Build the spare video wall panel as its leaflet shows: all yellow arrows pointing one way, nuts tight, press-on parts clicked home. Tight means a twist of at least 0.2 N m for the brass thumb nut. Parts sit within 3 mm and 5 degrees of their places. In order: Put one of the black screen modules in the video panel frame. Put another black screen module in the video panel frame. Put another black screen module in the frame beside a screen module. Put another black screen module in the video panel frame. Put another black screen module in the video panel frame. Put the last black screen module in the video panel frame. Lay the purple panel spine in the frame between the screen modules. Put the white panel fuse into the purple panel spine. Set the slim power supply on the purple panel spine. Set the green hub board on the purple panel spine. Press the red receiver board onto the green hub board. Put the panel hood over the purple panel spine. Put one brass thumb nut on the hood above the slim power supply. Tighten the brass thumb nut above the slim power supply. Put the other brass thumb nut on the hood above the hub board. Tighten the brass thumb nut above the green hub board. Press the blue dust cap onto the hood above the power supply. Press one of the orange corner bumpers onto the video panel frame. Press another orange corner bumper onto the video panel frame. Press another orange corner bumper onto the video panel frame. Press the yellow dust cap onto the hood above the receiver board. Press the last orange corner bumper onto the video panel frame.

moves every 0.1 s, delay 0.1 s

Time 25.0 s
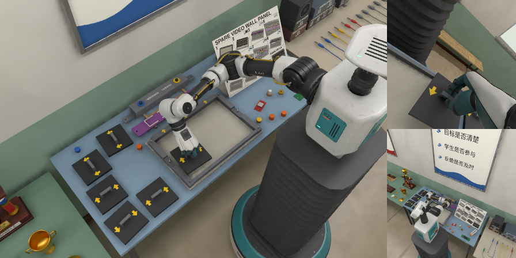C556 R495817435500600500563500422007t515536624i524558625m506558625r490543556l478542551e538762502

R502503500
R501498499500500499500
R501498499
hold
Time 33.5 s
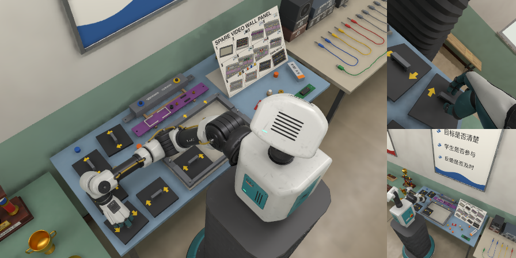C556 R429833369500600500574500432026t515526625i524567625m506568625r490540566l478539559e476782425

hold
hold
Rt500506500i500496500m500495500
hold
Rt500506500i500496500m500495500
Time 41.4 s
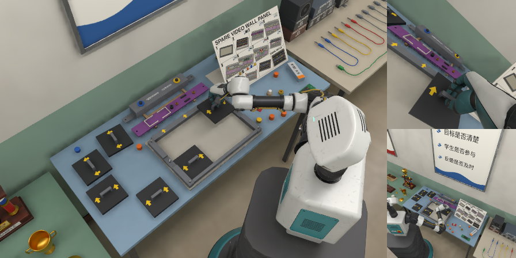C556 R523817498500600500434500575007t515537625i523559625m506559626r490542556l478542551e617770455

R500504499
Rt500514495m500491496r500501500
hold
hold
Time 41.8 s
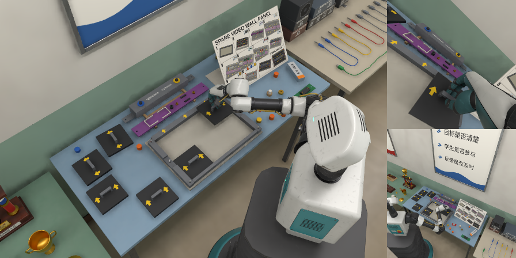C556 R523819498500600500434500575007t515537625i523559625m506559626r490543556l478542551e616771454

hold
R501504500
R502510501500500499500
R502513501
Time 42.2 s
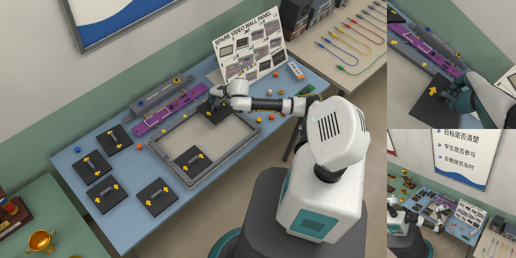C556 R523821499500600500434500575007t515536625i523559625m507558626r490543556l478542551e616773453

R501510501501499499500
R501507503
R500504505
R500504503
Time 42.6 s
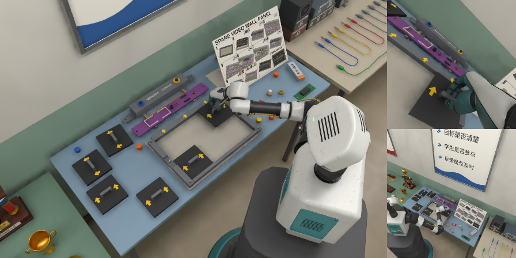C556 R524825500502600501433500575007t515536625i523559625m507558626r490543556l478542551e615776451

R500505501
R500505500
R500506500
R500505499500501500500
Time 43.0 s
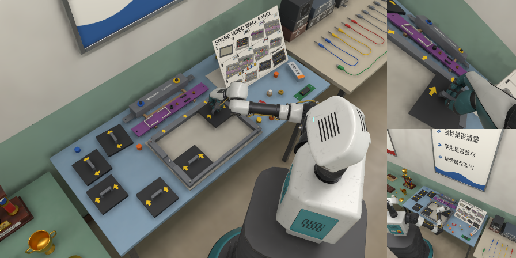C556 R524828501501600501433500575007t515536625i523558625m507558625r490543556l478542551e614778449

R499504498
hold
R500499499
R500498499
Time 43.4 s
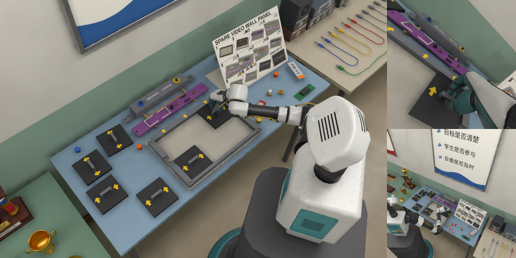C556 R524830501501600500434500575007t515536625i523558625m507558625r490543556l478542551e613779448

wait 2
Rt501508498i500497499m499496498
Rt500501500i500500501m500499500
Rt500498500i500502500m500502500
Rt500496500i500504500m500504500
Rt500490499i500510499m500509499r500499502l500499501
Ri500508500r500500504l501498505
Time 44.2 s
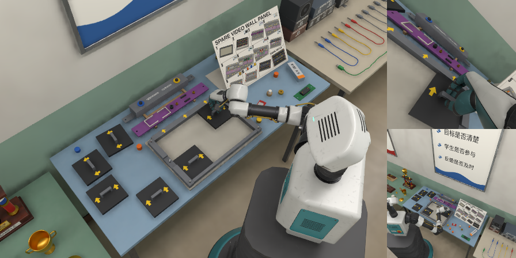C556 R524830501501600501434500575014t515532625i524562625m507561626r490543556l478542551e613779448

Rt500495500i500503501r500499504l500499503
Rt500499500m500501500l501498505
R500494499t500501500i500499500r500497504l500499504
R500485499r500498504
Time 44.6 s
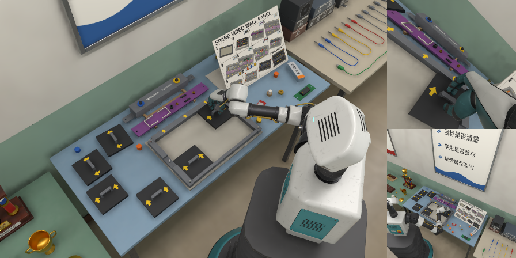C556 R524830501501600500434500575027t515526625i524567626m507568625r490542561l479540556e613778449

R498479499500498500500r500499504l500500502
R496478499500494500500
R491482500500487500500r500500502l501500501
R485489502500479500500
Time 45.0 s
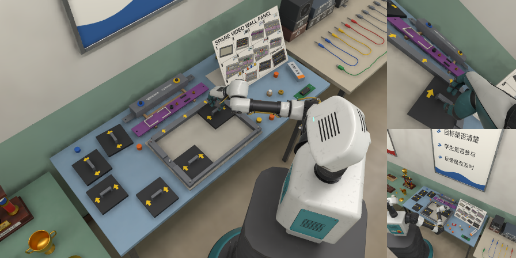C556 R523822501501600501429500571026t515526624i524567625m507568625r490540565l478539559e615772454

R480493502500474500500
R479495502500472500500
R478495502500470500500
R479495503500470500500
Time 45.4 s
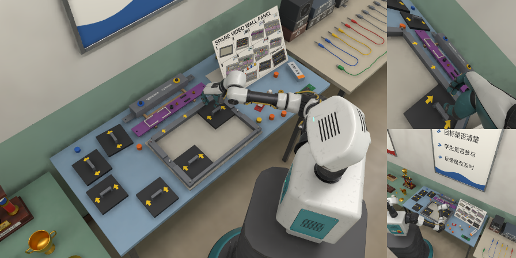C556 R515820502501600501408501540026t515526624i524567625m507568625r490540566l479539559e607771457

R480494503500471500500
R480494502500471500500
R480495502500471500500
R480495501500472500500
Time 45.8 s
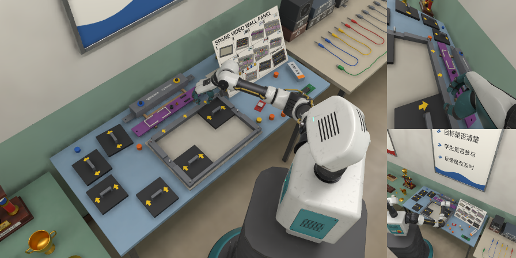C556 R506818504501600501400501498026t515526624i524567625m507568625r490540566l479539559e591772458

R483495501500476501500
R488495500501482501500
R494497499501489500500
R498497499
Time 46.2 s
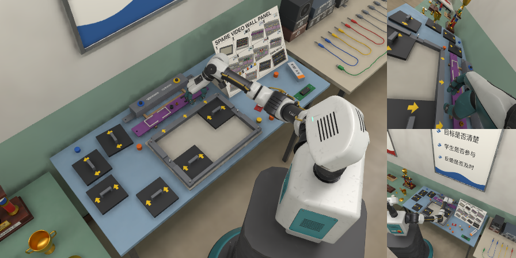C556 R499817504500600501405500467026t515526624i524567625m507568625r490540566l479539559e577771458

hold
hold
hold
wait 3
R502497498
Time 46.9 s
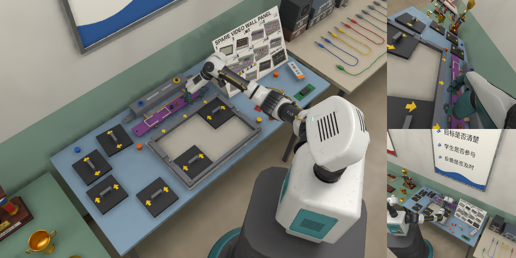C556 R499817505500600501406501466026t515526624i524567625m507568625r490540566l479539559e576770458

hold
hold
hold
hold
B504502503
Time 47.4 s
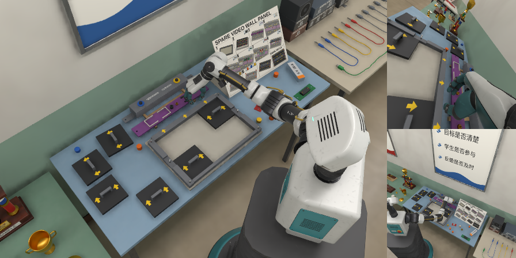C556 R499817504500600501406501466026t515526624i524567625m507568625r490540566l479539559e577770458

B512505508
B520509514
R496500499 B528513520
B534517525
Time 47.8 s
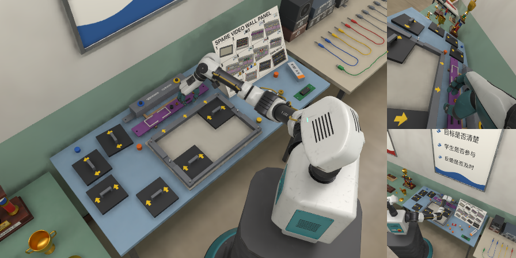C556 R485817500500600501408500462026t515526624i524567625m507568625r490540566l479539559e563771457

B538519528
B542520530
B545522532
B545522533
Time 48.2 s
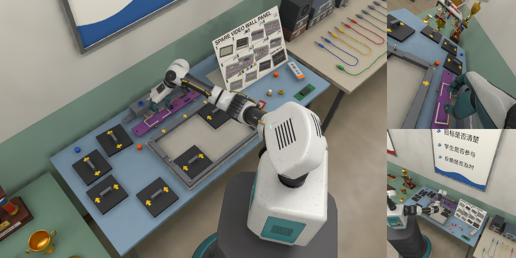C556 R452817488500600501411500454026t515526624i524567625m507568625r490540566l479539559e534771452

B543521532
B541520530
B537518527
B530514522
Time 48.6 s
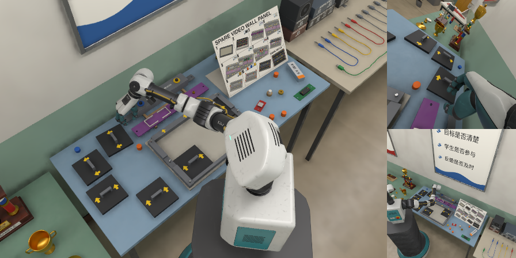C556 R419817473500600501416501446026t515526624i524567625m507568625r490540566l479539559e505770445

B523511517
B516508512
B508504506
hold
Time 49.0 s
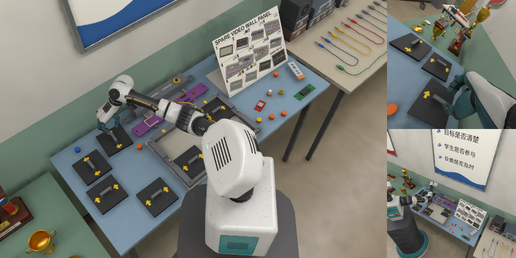C556 R406817466500600501418501443026t515526624i524567625m507568625r490540566l479539559e494770442

hold
hold
hold
hold
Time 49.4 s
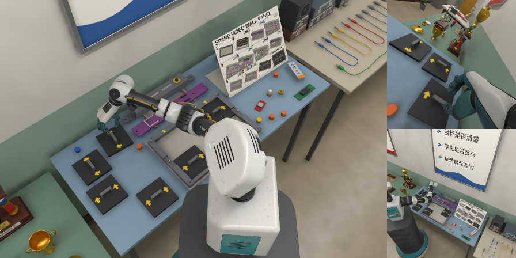C556 R407817466500600501418501443026t515526624i524567625m507568625r490540566l479539559e494770441

hold
hold
hold
R501508499
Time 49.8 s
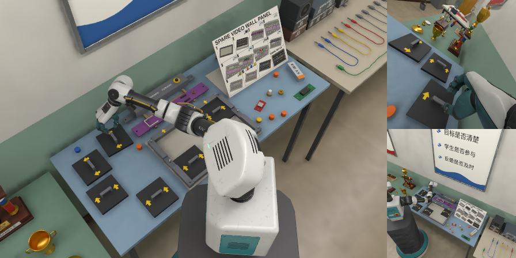C556 R407817466500600501418501443026t515526624i524567625m507568625r490540566l479539559e493770441

R500519498499500500500
R500527497499499500500
R500527498
R500523499
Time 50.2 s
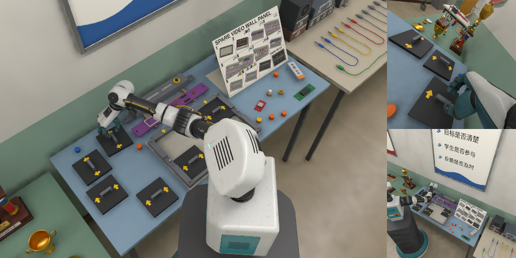C556 R406827466500600500419500442026t515526624i524567625m507568625r490540566l479539559e490772438

R501518499
R502509499
hold
hold
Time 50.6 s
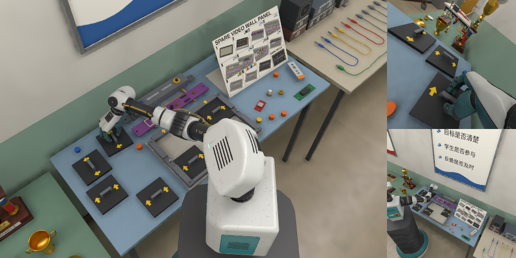C556 R406833466500600500419500442026t515526624i524567625m507568625r490540566l479539559e489773436

hold
Rt500505500i500495500m500496500
hold
Rt500505500i500495500m500495500
Rt500504500i500495500m500495500
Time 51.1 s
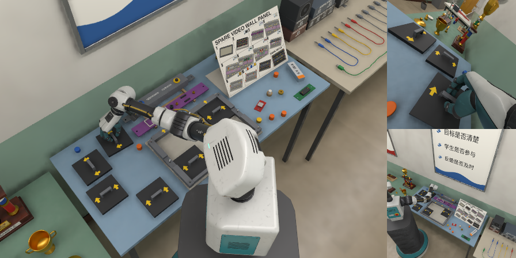C556 R406833466500600500419500442017t515531624i524562625m507563625r490540566l479539559e489773436

Rt500504500i500495500m500495500
Rt500504500i500495500m500495500
Rt500505500i500501500m500495500
Rt500501500i500498500m499500500
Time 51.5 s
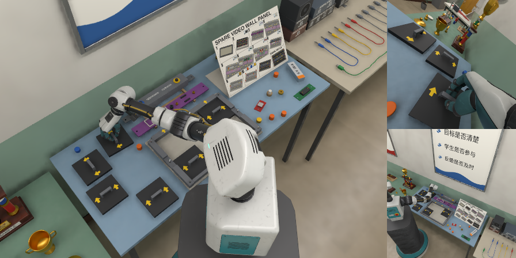C556 R406833466500600500419500442009t515534625i524559626m507558626r490540566l479539559e489773436

Rt501506498i499496499m499498499r500500499l500500499
Rt501512496i499493498m499495497r500500497l500500497
Rt501515495i498492497m500493497
Rr500500497l501500497
R501492498t501515495i499492497m500493497r500500497
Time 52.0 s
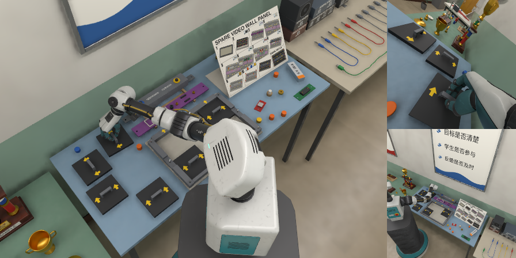C556 R406833466500600500419500442007t515535624i524558626m506558625r490540563l479539557e489773436

R501482498r500500497l501501498
R501469499r500500497l500500498
R501456499
R496454495500505500500t502515495r500501497l500500498
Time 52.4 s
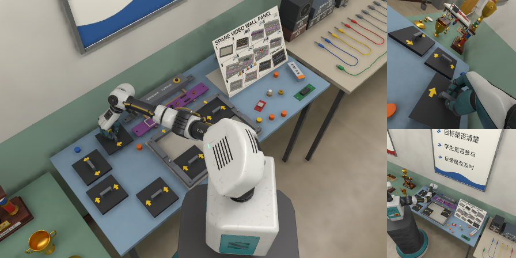C556 R406825466500600501419500442007t515535624i524557625m507558625r491540560l479540554e492772440

R488460489500515500500
R481473482499524500500
R477486478499528500500r499501499l500501499
R476495477500529500500
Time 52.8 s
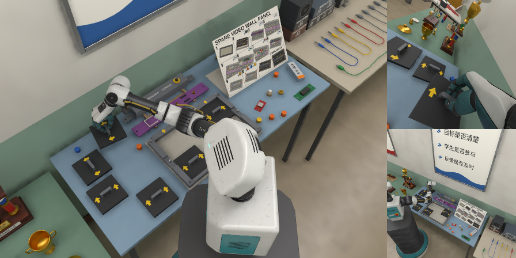C556 R400811461500600500407500463007t515535624i524557625m507558625r491541557l479540552e493774437

R476498479500528500500
R480498482500524501500r500501499l500501499
R485497486501519501500
R492497491501512500500
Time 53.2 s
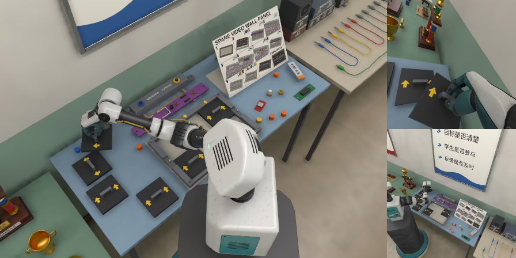C556 R391811453500600499400500500007t515535624i524557625m507558625r490542556l478541551e487781426

hold
R500498499
hold
hold
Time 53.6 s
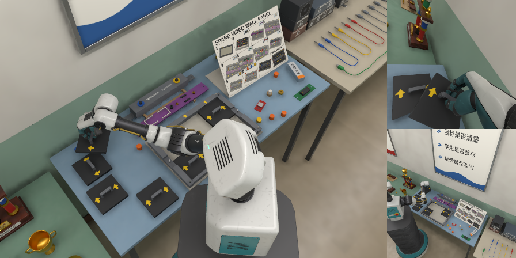C556 R389811452500600500400500507007t515535624i524557625m507558625r490542556l478542551e486781424

hold
hold
R501498498
hold
hold
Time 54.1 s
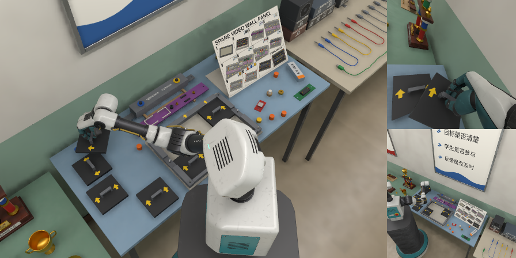C556 R389811452500600500400500507007t515535624i524557625m507558625r490542556l478542551e486781424

hold
B499500497
B495502490
B490504479
B485506467
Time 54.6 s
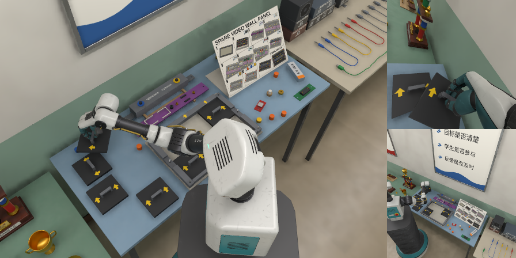C556 R392811454500600500400500509007t515535624i524557625m507558625r490542556l478542551e491782424

B481509456
B477511447
B473512439
B470514432
